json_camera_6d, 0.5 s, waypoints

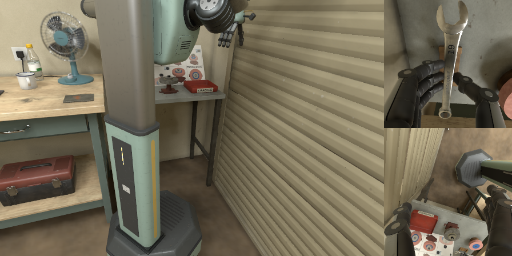R 196 -406 1033, -6 89 45, -69 29 -67, 126, tips 0 -75 145, 23 74 147, 0 74 147, -23 74 147. L -478 -382 1587, -8 87 49, 31 49 -81, 13, tips 0 17 145, 23 -14 146, 0 -14 146, -23 -14 146. Base. Camera 1326, 6 -88 -46
{"right": {"position": [0.196, -0.406, 1.033], "rotation": [0.725, 0.355, -0.591, -0.686, 0.291, -0.667], "gripper": 0.126, "thumb": [0.000, -0.075, 0.145], "index": [0.023, 0.074, 0.147], "middle": [0.000, 0.074, 0.147], "ring": [-0.023, 0.074, 0.147]}, "left": {"position": [-0.478, -0.382, 1.587], "rotation": [0.947, -0.088, 0.309, 0.311, 0.490, -0.814], "gripper": 0.013, "thumb": [0.000, 0.017, 0.145], "index": [0.023, -0.014, 0.146], "middle": [0.000, -0.014, 0.146], "ring": [-0.023, -0.014, 0.146]}, "base": [0.000, 0.000, 0.000]}

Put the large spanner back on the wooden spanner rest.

{"right": {"position": [0.196, -0.406, 1.033], "rotation": [0.725, 0.356, -0.590, -0.686, 0.291, -0.667], "gripper": 0.126, "thumb": [0.000, -0.075, 0.145], "index": [0.023, 0.074, 0.147], "middle": [0.000, 0.074, 0.147], "ring": [-0.023, 0.074, 0.147]}, "left": {"position": [-0.478, -0.365, 1.595], "rotation": [0.940, -0.102, 0.326, 0.333, 0.491, -0.805], "gripper": 0.000, "thumb": [0.000, 0.002, 0.138], "index": [0.023, -0.005, 0.143], "middle": [0.000, -0.005, 0.142], "ring": [-0.023, -0.003, 0.142]}, "base": [0.000, 0.000, 0.000]}
